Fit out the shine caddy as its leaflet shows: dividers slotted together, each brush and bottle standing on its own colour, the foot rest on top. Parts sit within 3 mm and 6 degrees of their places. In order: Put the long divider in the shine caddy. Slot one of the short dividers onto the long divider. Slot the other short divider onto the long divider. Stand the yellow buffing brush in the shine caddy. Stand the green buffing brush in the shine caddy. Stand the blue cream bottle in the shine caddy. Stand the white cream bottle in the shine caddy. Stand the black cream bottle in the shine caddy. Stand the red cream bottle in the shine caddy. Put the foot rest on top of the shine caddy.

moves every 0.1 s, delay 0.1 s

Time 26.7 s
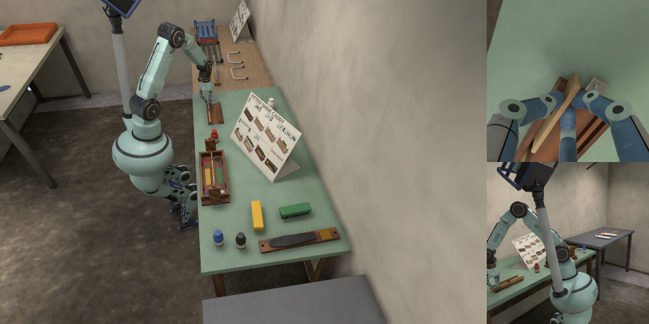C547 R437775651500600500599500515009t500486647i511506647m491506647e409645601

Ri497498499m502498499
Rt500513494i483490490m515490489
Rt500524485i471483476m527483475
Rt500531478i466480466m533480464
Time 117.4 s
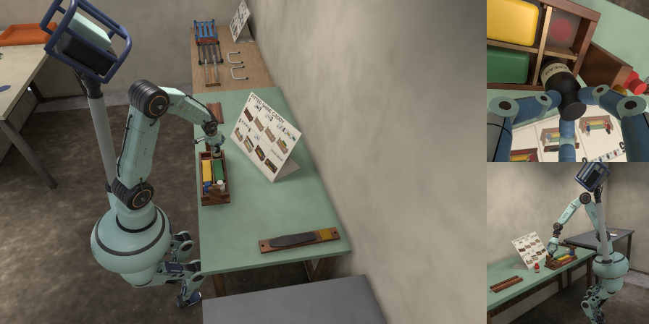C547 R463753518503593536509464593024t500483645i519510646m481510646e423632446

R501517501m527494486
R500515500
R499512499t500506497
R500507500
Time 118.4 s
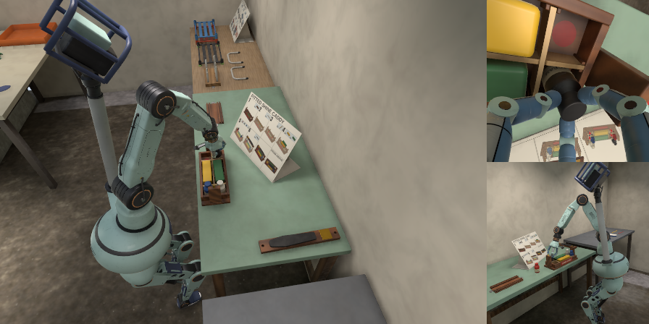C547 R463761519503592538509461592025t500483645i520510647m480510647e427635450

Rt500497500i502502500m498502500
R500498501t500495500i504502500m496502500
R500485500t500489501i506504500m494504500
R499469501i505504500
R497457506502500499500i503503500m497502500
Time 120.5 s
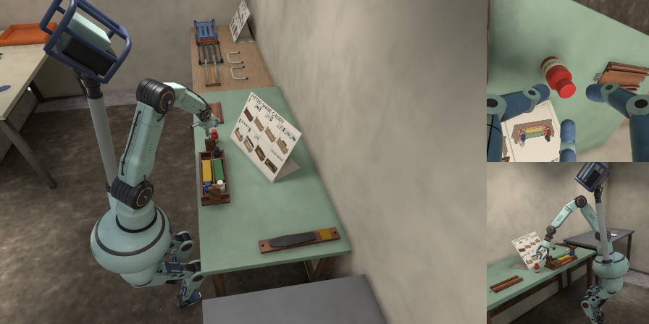C547 R452753552502588548505452587047t500468647i527516647m473516647e424639461

R509527515
R505523513
R503518510
R501510506
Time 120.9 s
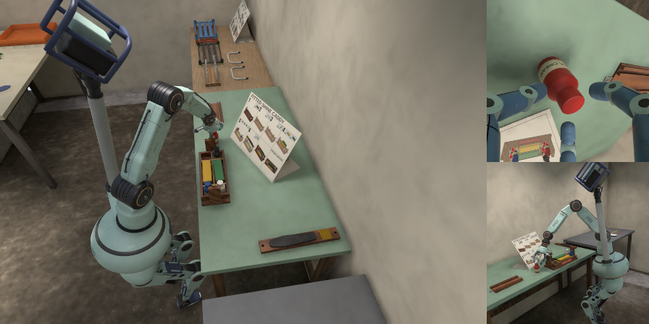C547 R456764558502588548505452588052t500466647i529517647m471517647e429647470

R500503502
hold
hold
Rt500506500i495497500m506497500
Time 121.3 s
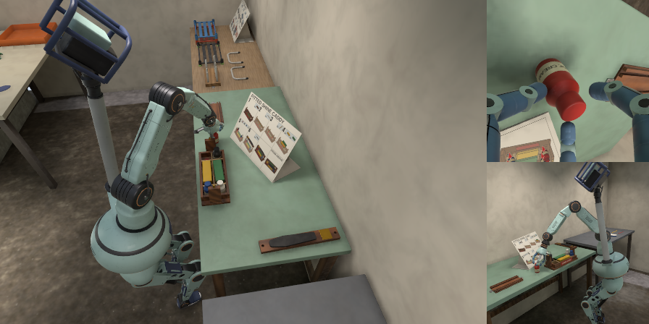C547 R456766559502588548505452587052t500466647i529517647m471517647e430649472

Rt500512500i489494500m511494500
Rt500512500i489494500m511494500
Rt500506500i495497500m504497500
Rt500506497i492495496m508495496
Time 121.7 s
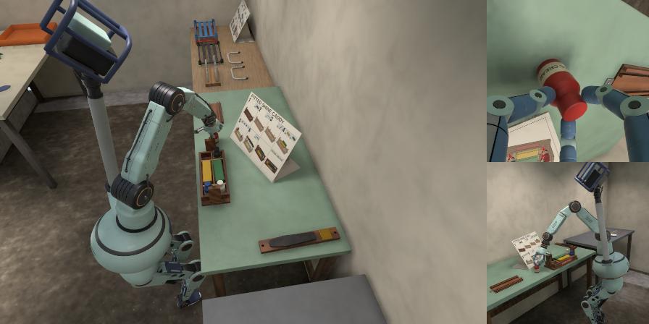C547 R456766559503588548505452587032t500477647i521512647m479512647e430649472

Rt500513494i483490491m518490491
Rt500520490i475485484m526485484
Ri475486485m526485484
R500499501i475488485
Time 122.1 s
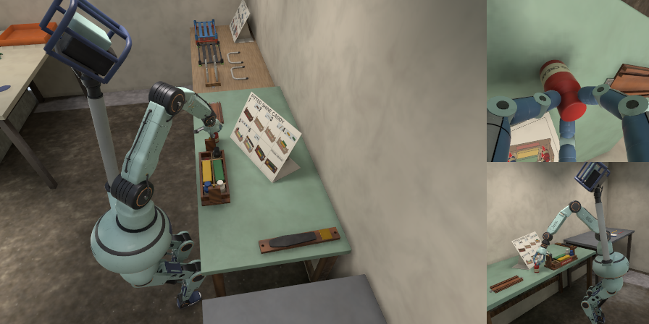C547 R456766559503588548505452587024t500483644i520509645m481510646e430649472

R500486500t500514493
R500471499m526487484
R498457495500499499500
R497450490499497499500
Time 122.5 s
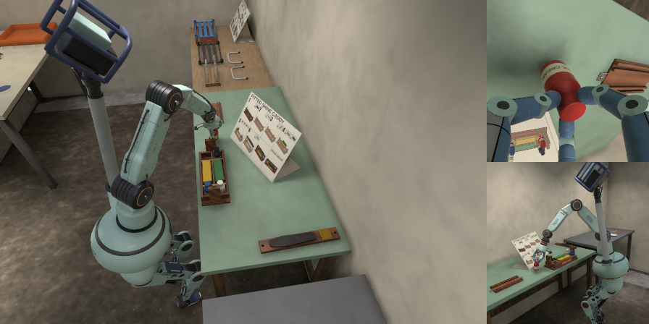C547 R456757559503587548505452587023t500483644i519509645m481509646e428646469

R494448482497495499500
R492450474496493499500
R489456466495491499500
R486464458494490500500i475490485m526488484
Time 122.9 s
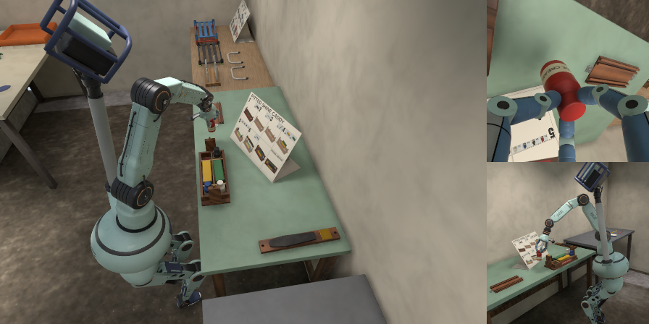C547 R453735550500589545497455589023t500483644i519509645m481509646e422635456

R484475452494490500500
R484484447495490500500
R486494445495490500500
R489503446495490500500
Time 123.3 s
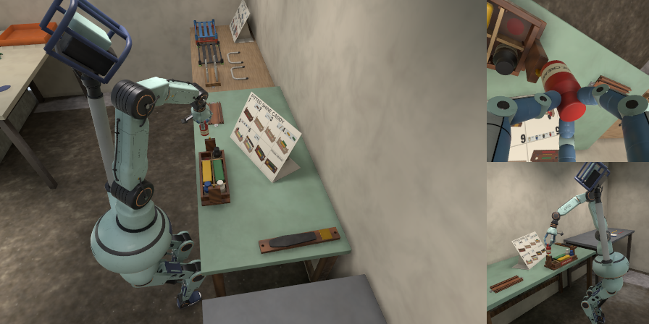C547 R447726529495592538483461591023t500483644i519509645m481509646e414627438

R499522465495490500500
R509539486495491500500
R511546498496492501500i474491486m527489484
R508542500497494501500
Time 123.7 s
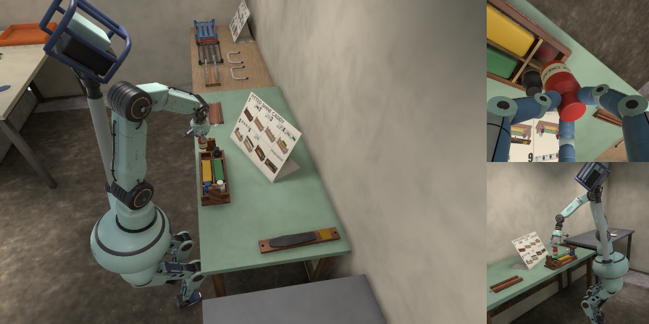C547 R447737516490594532471467590023t500483644i519509645m481509646e413626434

R504534500498496500500
R501527500499498499500
R500515500
hold
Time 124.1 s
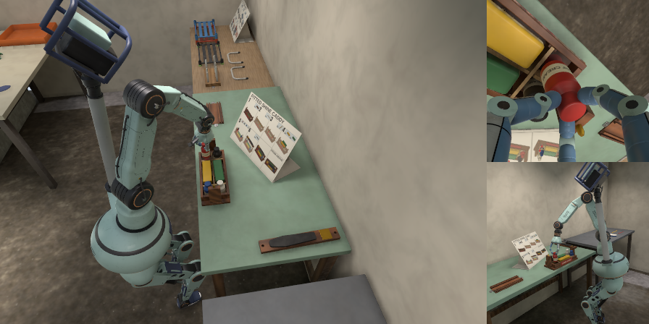C547 R449751516489595529466469589023t500483644i519509645m481510646e420631444

R500500500500500500500
hold
R500501500501500500500
R499507501504500501500
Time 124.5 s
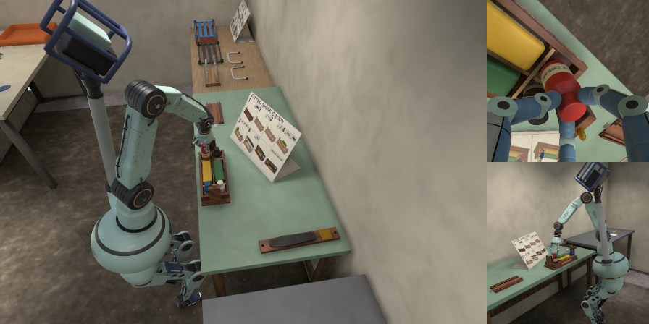C547 R449751516489595529466469589023t500483644i519509645m481510646e421631445

R499513501507500502500
R500518500505500502500
R500518500
R500516500i473491485m528490484
